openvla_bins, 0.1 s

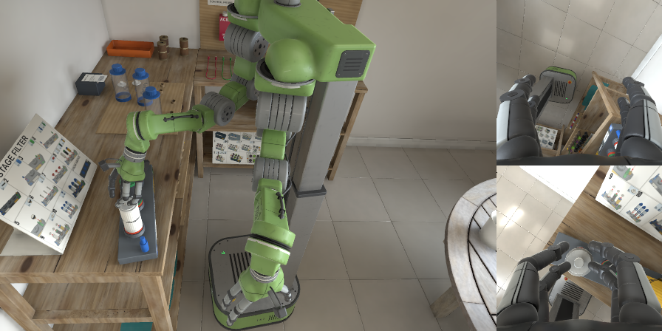R -385 98 960, -40 82 41, -62 -57 54, 27, tips 18 -22 147, 18 22 147, -18 22 147, -18 -22 147. L 20 323 749, -8 73 68, -92 22 -34, 126, tips 18 74 147, 18 -74 147, -18 -74 147, -18 74 147. Base. Camera 965, 8 -73 -68

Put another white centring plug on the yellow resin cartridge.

128 117 135 129 132 132 59 128 128 128 128 128 128 128 128 128 128 128 128 128 128 128 128 128 128 255 128 128 128 128 128 128 128 128 128 128 128 128 128 128 128
